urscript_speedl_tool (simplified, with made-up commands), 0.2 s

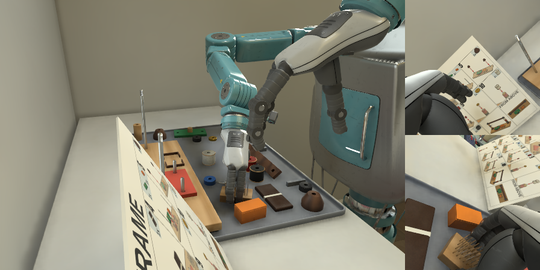R 74 360 562, 0 100 0, -20 0 -98, 36, tips 15 21 124, 21 72 125, 4 72 125. L 117 128 336, 0 100 0, 96 0 28, 96, tips 15 12 123, 21 -106 124, 4 -106 125. Base. Camera 384, 0 37 93, 100 1 0

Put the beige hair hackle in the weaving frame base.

right: speedl(in_tool([-0.013, -0.008, -0.074, 0.00, 0.00, 0.00]), a=5)
right: rq_move(200)
right: set_thumb([0.001, 0.008, -0.002])
right: set_index([0.001, -0.011, -0.001])
right: set_middle([0.000, -0.010, -0.001])
left: speedl(in_tool([0.000, 0.000, 0.000, 0.00, 0.00, 0.00]), a=5)
left: rq_move(0)
left: set_thumb([0.000, 0.000, 0.000])
left: set_index([0.000, 0.000, 0.000])
left: set_middle([0.000, 0.000, 0.000])
set_base([0.000, 0.000, 0.00])
